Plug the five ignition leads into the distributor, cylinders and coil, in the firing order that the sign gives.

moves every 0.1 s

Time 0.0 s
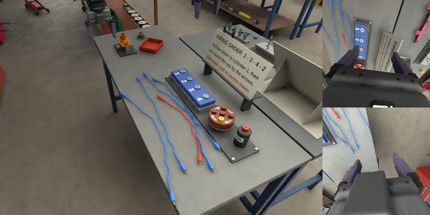C544 R433615483500600500409500460094e386565561 L554600512500600500591500540094e510556590

hold
R501499497
R503496493
R506492487
R509489481
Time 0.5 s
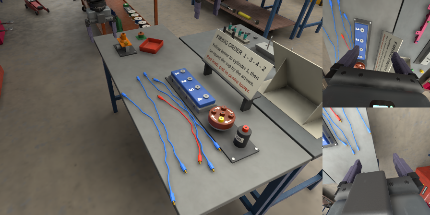C544 R435612479500600500409500460094e388564558 L554600513500600500591500540094e510556591

R512485474
R514483468
R514483468
R512485473
R509488480
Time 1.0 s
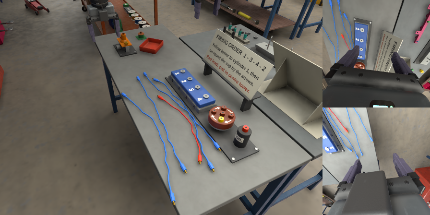C544 R442604463500600500409500460094e396557542 L554600512500600500591500540094e510556591

R506492486
R503496492
hold
R500500500
hold
hold
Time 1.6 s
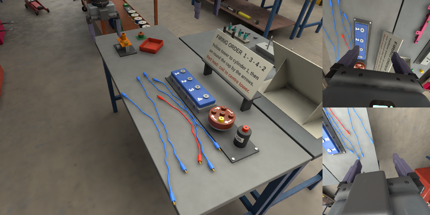C544 R443602460500600500409500460094e398555539 L554600512500600500591500540094e510556591

R500502500 L500502500
R500508500e500508500 L500508500e500508500
R500516500e500517500 L500516500e500517500
R500523501e500521500 L500523501e500521500
R500525500e500520500 L500525500e500520501
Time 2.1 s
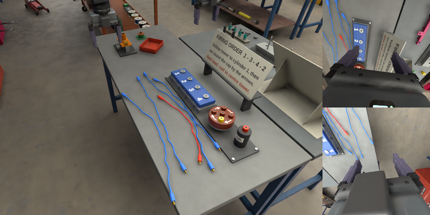C544 R444611461500600500409500460094e398561539 L554609513500600500591500540094e510562591

R500522500e500520500 L500522500e500520500
R500519500e500520500 L500520500e500520500
R500519500e500520500 L500519500e500520500
R500520500e500520500 L500520500e500520500
R500519500e500520500 L500519500e500520500
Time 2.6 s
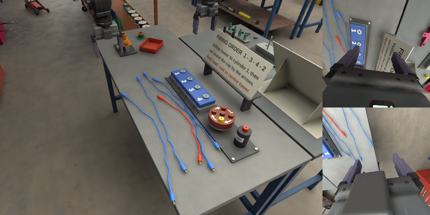C544 R443622461500600500409500460094e398572539 L554620513500600500591500540094e509573591

R500517500e500520500 L500517500e500520500
R500512500e500519500 L500512500e500519499
R500506500
hold
L500500499
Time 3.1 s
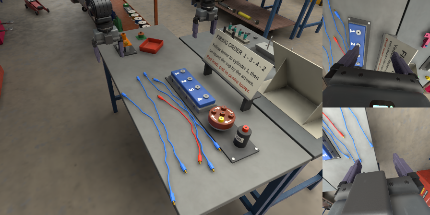C544 R444626460500600500409500460094e398579539 L554624512500600500591500540094e509580590

hold
hold
hold
B500500496
R500500500 B501500489
B501501480
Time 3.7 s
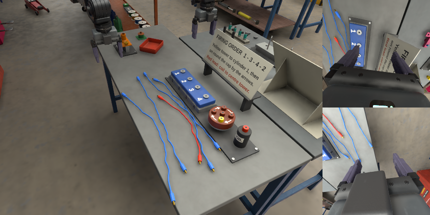C544 R441627460500600500408500461094e397579539 L553625511500600500592500539094e509580589

B502502472
B502502465
B503501459
B503502452
B504502445
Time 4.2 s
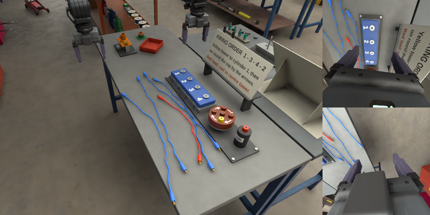C544 R421626459500600500403500475094e388579543 L538625493500600500597500525094e506580577

B504502439
B504503435
B504503430
B505503426
B505503424
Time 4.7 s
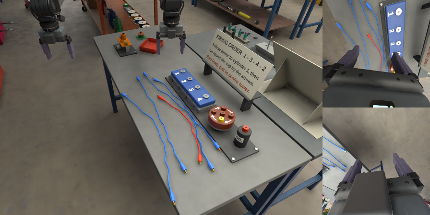C544 R384627464500600500400500501094e375579554 L506625466500600500600500499094e497580556

B505503422
B505503421
B506503420
B506503420
B505503421
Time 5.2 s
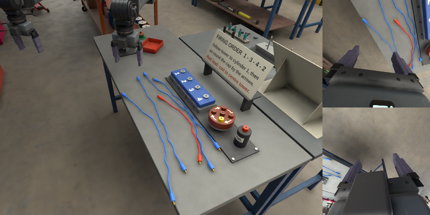C544 R343626483500600500405500531094e362579571 L460624447500600500595500469094e479580535

B505503423
B505503426
B504503429
B504503433
B504503438
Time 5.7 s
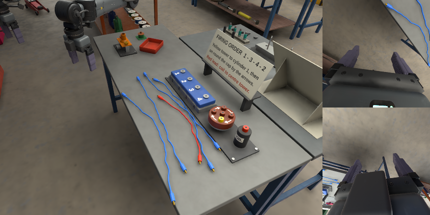C544 R313626510500600500418500557094e356579590 L415625443500600500582500443094e458580522

B504502444
B504502450
B503502456
B502502463
B501501471
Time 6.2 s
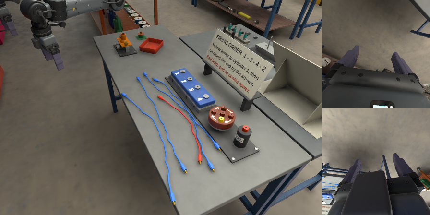C544 R298626532500600500430500571094e355579602 L386625447500600500570500429094e443580516

B501501478
B500501486
B500500494
hold
hold
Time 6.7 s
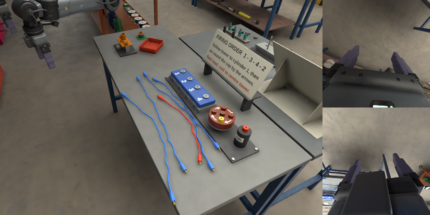C544 R295627538500600500433500574094e355579606 L379625449500600500567500426094e439580516

hold
hold
hold
L500500499
L503498493
L509495479498499502500
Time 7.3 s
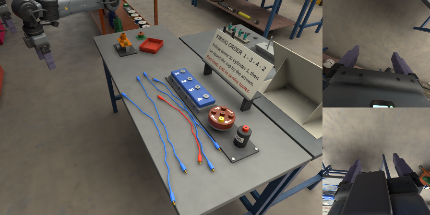C544 R295627538500600500433500574094e355579606 L379624447499600500567500426094e439580515

L517490462496497503500
L526484447495496504500
L536477434493496506500
L548470423491495507500
L560463415489493507500
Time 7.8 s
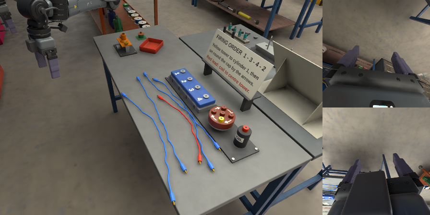C544 R295627538500600500433500574094e355579606 L399612412489599486573498432094e442574502

L573455411486492507500e514475462
L588449413484491507500e515472462
L602445419483489507500e519468461
L613443430483488506500e524465463
L618447445484488504500e527463466
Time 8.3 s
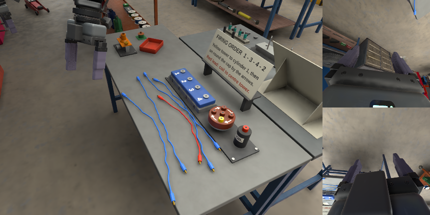C544 R295626538500600500433500574094e355579606 L453583368482588456585492449094e451557481

L620454461485487503500e528462470
L617462477487487503500e530463475
L609472491489488503500e531464480
L597483502492489503500e531466485
L583492510494490504500e531469489
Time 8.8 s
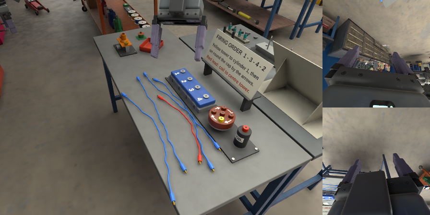C544 R295626538500600500433500574094e355579606 L512567360487575435595491470094e468536468

L568499515496492504500e529472493
L553504517498494504500e527476496
L539505516499496504500e523479497
L527506514499498504500e520484499
L519506511499499504500e518488501
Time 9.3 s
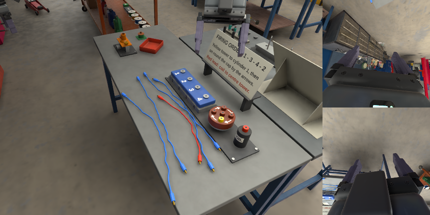C544 R295627538500600500433500574094e355579606 L536569368486571431598498478094e482524465

L512504508500499503500e513491501
L506502505e507494501
hold
L500501500500500500500
L500500500
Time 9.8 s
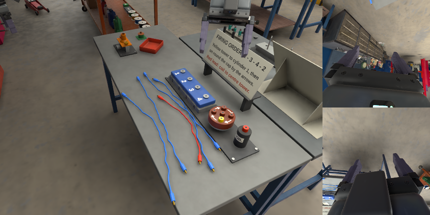C544 R295627538500600500433500574094e355579606 L538570370485571431598500479094e486521466

hold
hold
R500501500 L500501500
R500503500e500504500 L500504500e501503500
R500507500e500508500 L500507500e500507500
R500510500e500510500 L500509500e500510500
